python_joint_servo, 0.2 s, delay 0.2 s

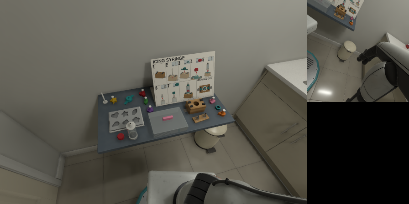R joints 125 17 88 -109 -120 94, -123 -429 243, 0 0 -100, 100 0 0, 136, tips 21 -16 175, 33 146 178, 9 148 178, -14 57 97, -30 55 86. Torso joints 496. Base. Head 2 50. Camera 15 157 719, 65 2 -76, 3 -100 0
arm.servo_j([2.182, 0.303, 1.529, -1.905, -2.098, 1.640])
arm.gripper.move(0.136)
arm.move_thumb(0.021, -0.016, 0.175)
arm.move_index(0.033, 0.146, 0.178)
arm.move_middle(0.009, 0.148, 0.178)
arm.move_ring(-0.014, 0.057, 0.097)
arm.move_little(-0.030, 0.055, 0.086)
torso.move(0.496)
base.move(0.000, 0.000, 0.000)
head.move(0.029, 0.864)

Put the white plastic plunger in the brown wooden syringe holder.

arm.servo_j([2.065, 0.240, 1.655, -1.912, -1.916, 1.557])
arm.gripper.move(0.108)
arm.move_thumb(0.021, -0.001, 0.177)
arm.move_index(0.033, 0.125, 0.178)
arm.move_middle(0.009, 0.129, 0.178)
arm.move_ring(-0.014, 0.057, 0.094)
